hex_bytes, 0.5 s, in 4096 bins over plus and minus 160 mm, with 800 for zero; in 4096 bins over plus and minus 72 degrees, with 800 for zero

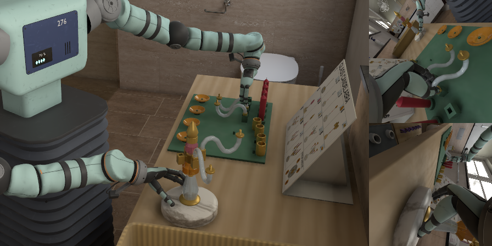R 1 782 1038, 74 59 -32, 45 -8 89, 79, tips 3 -6 103, 13 87 104, 3 85 105. L 234 751 1559, 4 100 -1, 21 0 98, 8, tips 13 -27 105, 21 -46 106, 6 -48 105. Base. Camera 818, 1 48 88, 100 -2 0

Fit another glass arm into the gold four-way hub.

8008008008008008000718008008008008008008008008008078027B3800800800FFF80C7877D37F38377EB7FE8327E0800800800
